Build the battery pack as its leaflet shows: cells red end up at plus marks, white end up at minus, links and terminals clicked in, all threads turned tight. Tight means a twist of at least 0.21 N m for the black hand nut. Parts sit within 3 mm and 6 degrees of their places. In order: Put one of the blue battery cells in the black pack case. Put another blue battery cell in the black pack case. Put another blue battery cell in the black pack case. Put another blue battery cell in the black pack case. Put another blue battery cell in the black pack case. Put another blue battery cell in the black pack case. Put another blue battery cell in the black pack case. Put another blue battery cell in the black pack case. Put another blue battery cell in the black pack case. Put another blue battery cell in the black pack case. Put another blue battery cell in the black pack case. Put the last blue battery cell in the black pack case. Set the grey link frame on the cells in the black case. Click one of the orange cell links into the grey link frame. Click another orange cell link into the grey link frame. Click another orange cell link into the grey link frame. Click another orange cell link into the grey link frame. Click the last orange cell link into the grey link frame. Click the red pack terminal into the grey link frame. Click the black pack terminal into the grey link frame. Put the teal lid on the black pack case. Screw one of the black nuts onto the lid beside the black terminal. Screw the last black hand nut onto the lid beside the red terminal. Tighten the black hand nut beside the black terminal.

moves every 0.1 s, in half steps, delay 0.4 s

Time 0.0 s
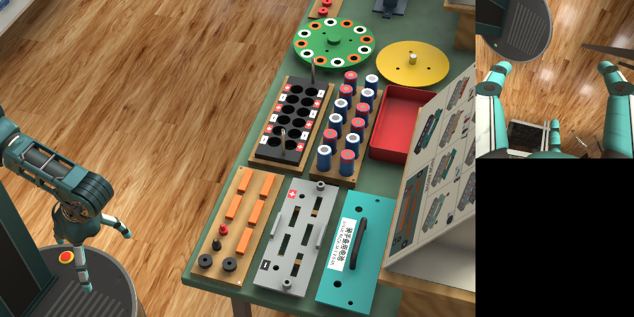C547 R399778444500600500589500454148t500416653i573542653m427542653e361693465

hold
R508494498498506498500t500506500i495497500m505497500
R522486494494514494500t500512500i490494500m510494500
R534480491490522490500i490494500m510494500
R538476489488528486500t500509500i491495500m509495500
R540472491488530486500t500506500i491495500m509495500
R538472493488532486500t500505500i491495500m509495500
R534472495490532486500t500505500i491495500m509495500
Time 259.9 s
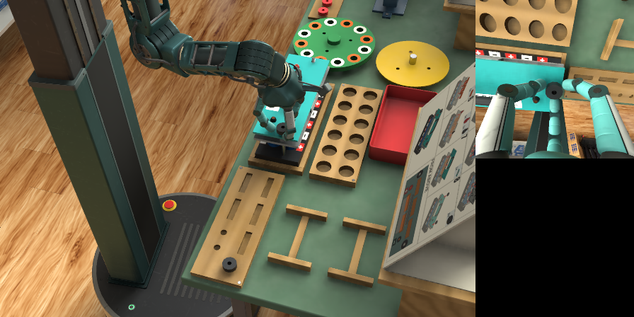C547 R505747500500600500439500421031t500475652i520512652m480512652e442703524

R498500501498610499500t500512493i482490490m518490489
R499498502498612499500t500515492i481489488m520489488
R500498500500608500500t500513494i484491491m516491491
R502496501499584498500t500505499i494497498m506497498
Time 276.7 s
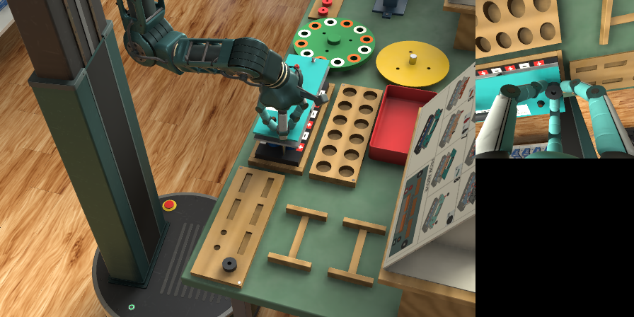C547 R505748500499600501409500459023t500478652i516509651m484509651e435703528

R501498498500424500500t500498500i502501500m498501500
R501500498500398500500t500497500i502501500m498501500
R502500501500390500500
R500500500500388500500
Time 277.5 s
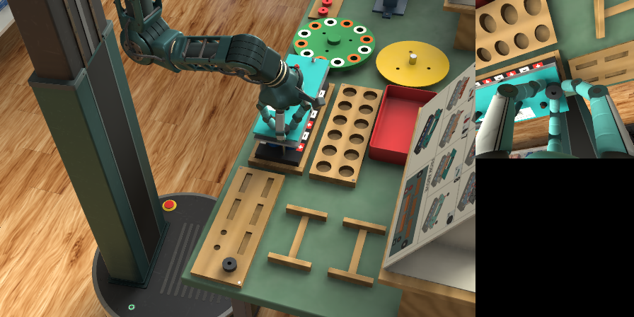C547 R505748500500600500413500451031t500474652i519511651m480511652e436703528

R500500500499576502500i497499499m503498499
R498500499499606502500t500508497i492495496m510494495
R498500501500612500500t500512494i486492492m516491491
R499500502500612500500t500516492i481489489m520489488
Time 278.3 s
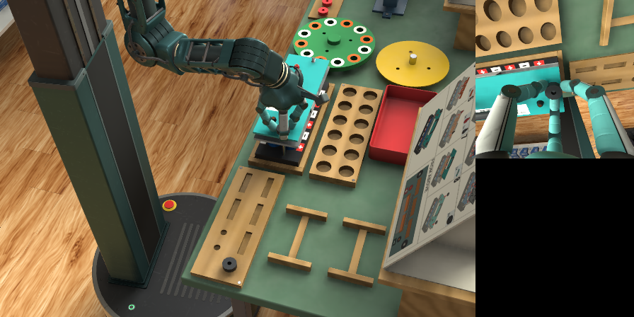C547 R505748500499600501410499457024t500478653i517510652m483510652e436703528

R501500498498428499500t500498500i502501500m498501500
R501500498500398500500t500497499i502501499m498501499
R502500501500390500500t500496500i503502500m497502500
R502500501500388500500m497502500
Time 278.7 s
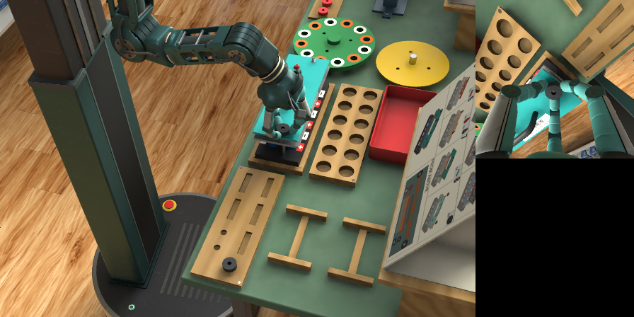C547 R505748500500600501401500516024t500478653i517510652m483510653e429703531

R500500500502390501500t500502500i499500500m501499500
R500500500502414501500t500506500i496498500m504498500
R500500500502442501500
R500500500501470502500t500505500i496498500m504498500
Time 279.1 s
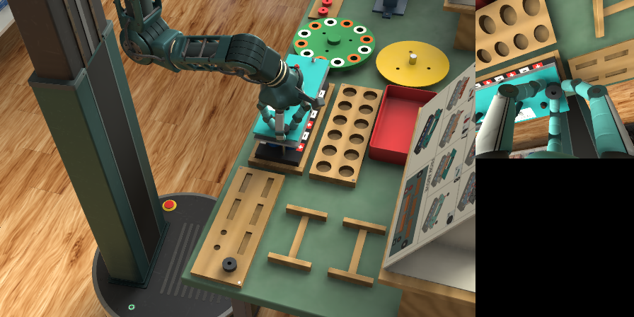C547 R505748500500600500412500453031t500474652i519511652m480511652e436703528

Rt500502499i498499499m503498499
Rt500509496i489494495m512493494
R498500499500500500500t500515492i482490489m520489488
Rt500516492i479488488m521488487
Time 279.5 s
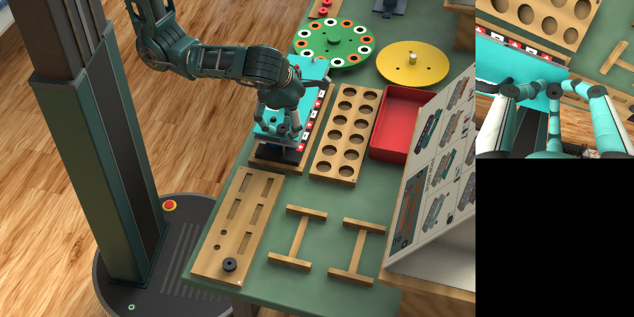C547 R505748500501600500458500409027t500477653i518511652m481511653e444703522

hold
R500498500
Ri480489488
hold
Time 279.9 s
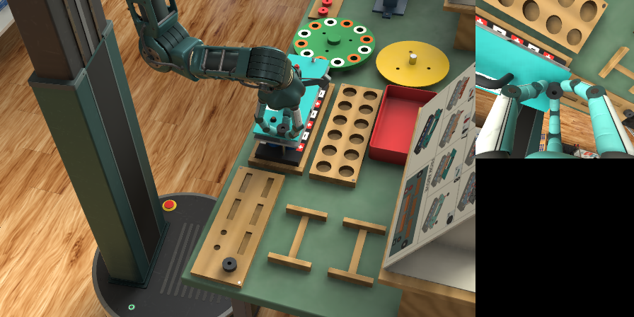C547 R505748500500600500462500408024t500479652i517510652m483510652e445703521

R500496500
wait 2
R500496500500546500500
R500498500500592500500
R500496500500610500500
R500496500500612500500
R498498499498610499500
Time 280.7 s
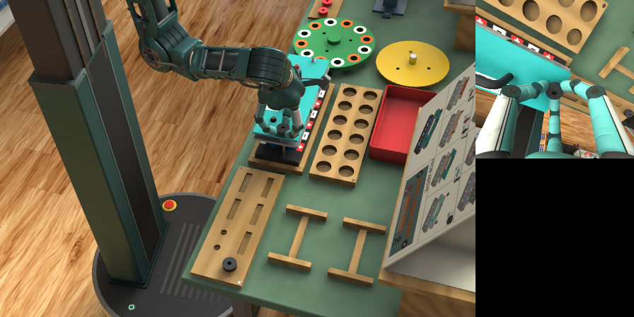C547 R505748500500600500450500414023t500480652i517510652m483510652e444703522

R499496498498606499500t500511495i485491492m515492492
R501496498498582499500t500504499i495497498m505497498
R501496498499544498500t500499500i501500500m499500500
R499498498498480499500i501501500
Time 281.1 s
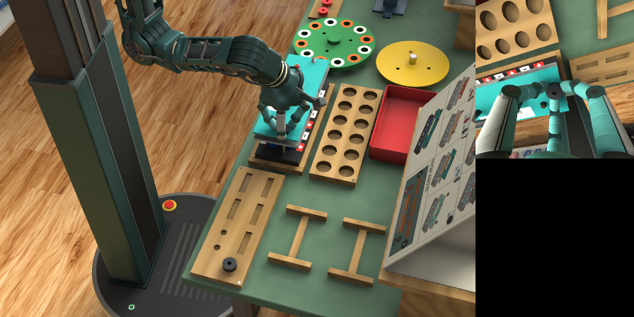C547 R505748500499600501405500469023t500480652i517510652m483510652e435703528

R498498499500424500500t500498499i501501499m499501499
R500500500500398500500t500498499i502501499m499501499
R500500500500390500500t500498500i503501500m498501500
R500502500500388500500t500498500
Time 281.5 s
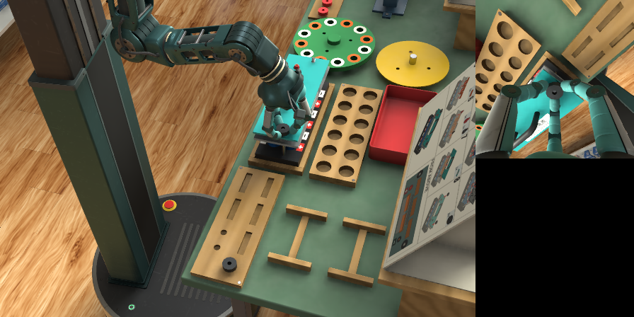C547 R505747500500600501401500515026t500478652i518510652m481511653e429703531

R500500500502392501500t500500501i500500501m500500501
R500500500502416501500t500503501i498499501m503498501
R501500498502450501500i497498501
R500500500501510502500t500505500i496498500m504498500
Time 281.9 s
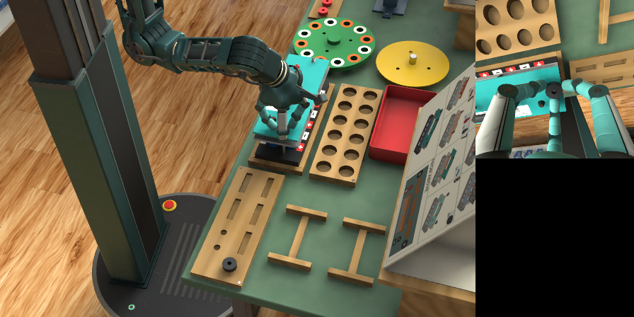C547 R505747500500600500418500443030t500476652i520512651m480511652e436703528

R500500500499570502500t500503498i497498498m504498498
R498500501499598502500t500507497i492495496m510494495
R498500501500600500500t500507496i491495495m511494494
R500498500501568498500t500503499i497498499m503498499
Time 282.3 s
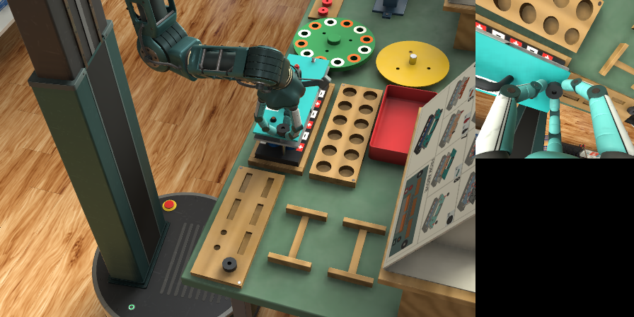C547 R505747500501600500456501410027t500477653i519511653m482511653e444703522

R502498501499532498500t500500501i502501501m498501501
Rt500499501m497502501
R500500500500502500500t500498501i503502501m497502501
R500500500t500497500i503502500m497502500
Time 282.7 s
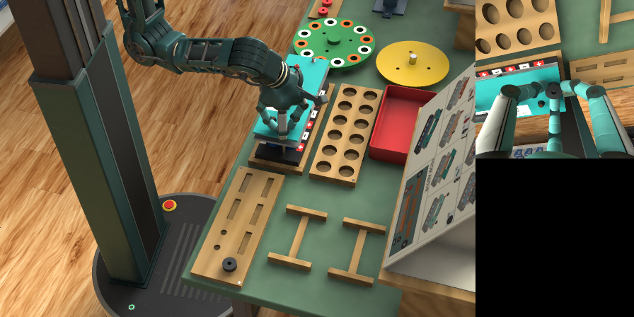C547 R505748500499600501410500457024t500478652i517510652m483510652e436703527

Rt500495500i505503500m495503500
Rt500497499i503502500m497502499
hold
R500502500
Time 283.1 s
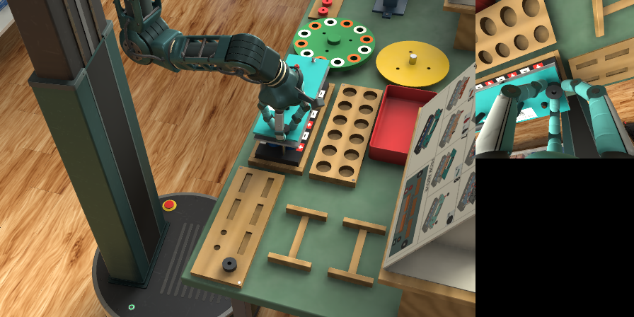C547 R505747500500600501407500464029t500477653i519511653m480512653e434703529

hold
Rt500501500
hold
Rm501500500
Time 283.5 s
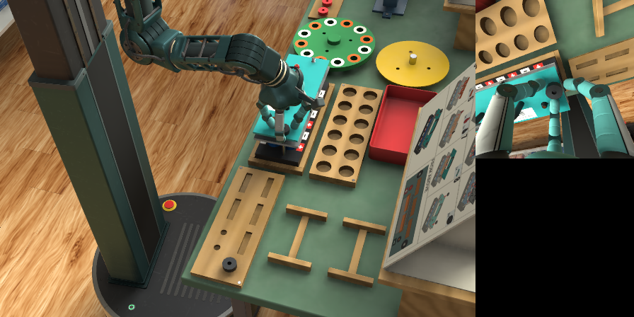C547 R505747500500600501407500464037t500473652i523513653m477513653e434703529

hold
Rt500499500i501501500m499500500
hold
R498494499
R498478499
R496470491
R489474474500496500500
R480486453500494500500
R473502432500492500500
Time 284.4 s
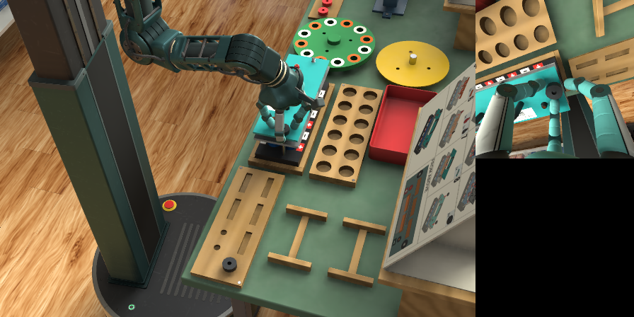C547 R505747500500600501407500464038t500473652i524514653m476514653e434703529

R466516420500488500500
R464524413499488502500
R463528411499488502500
R462530413500488500500
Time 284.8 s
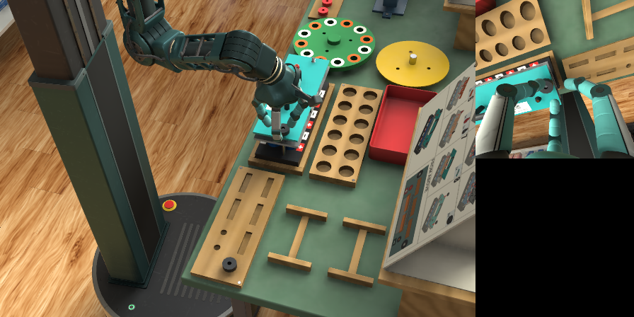C547 R502742494500600500408501462038t500473652i524514653m476514653e437703527

R462530413499488502500
R462528413498488501500
R462528413498488501500
R462530413499488502500
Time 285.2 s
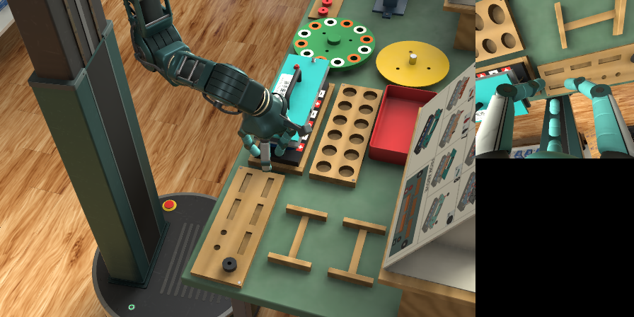C547 R495747476500600501411501454038t500473652i524514653m476514653e442703521

R462530413500488500500
R463528411498488499500
R464528415498488501500
R467526424499490502500
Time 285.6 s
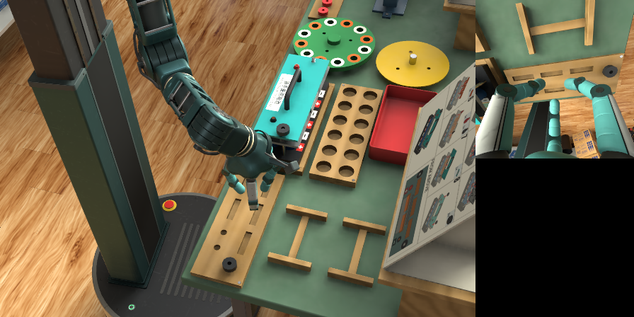C547 R486753457500600501416501446038t500473652i524514653m476514653e446701508

R475522439500492500500
R484516460
R491512481498498501500
hold
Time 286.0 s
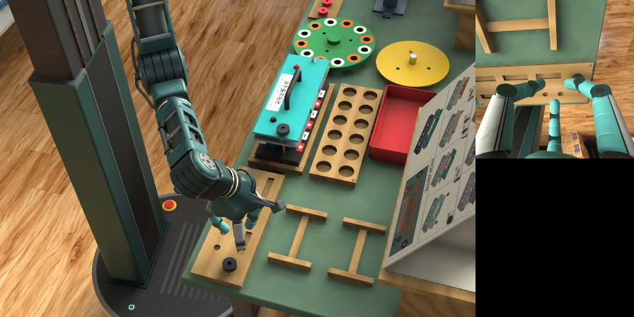C547 R478760438500600501421501439038t500473652i524514653m476514653e448695490

hold
R499500502500500500500
R500500500
hold
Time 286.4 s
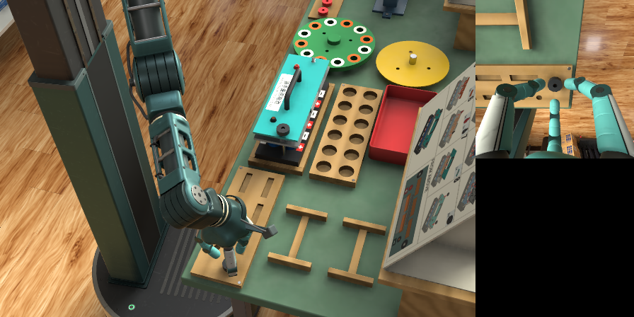C547 R474764428500600501424501436038t500473652i524514653m476514653e448689479

R500504500
R499516502
R499524502
R500528500
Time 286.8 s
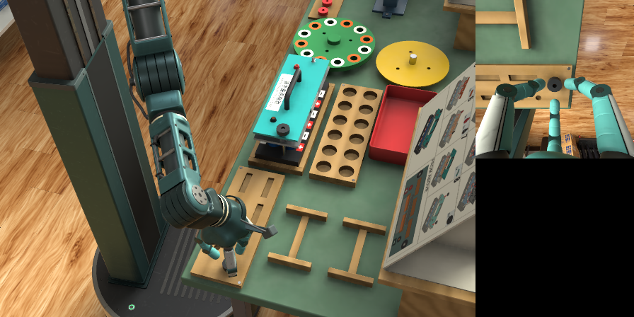C547 R474764428500600500424500435038t500473652i524514653m476514653e448689479

R500522500
R500510500
hold
hold
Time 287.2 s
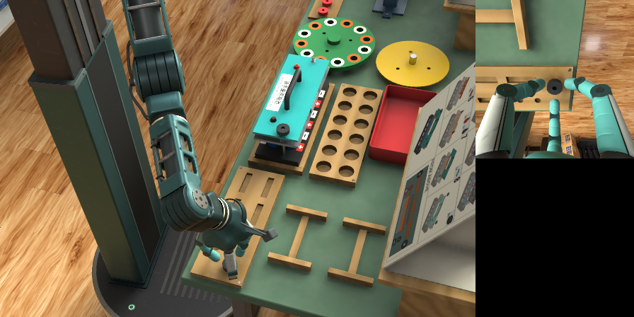C547 R474767429500600500424500435038t500473652i524514653m476514653e448688478

Rt500505500i495497500m505497500
Rm509495500
Rt500505500m505497500
Rt500505500i495497500m505497500
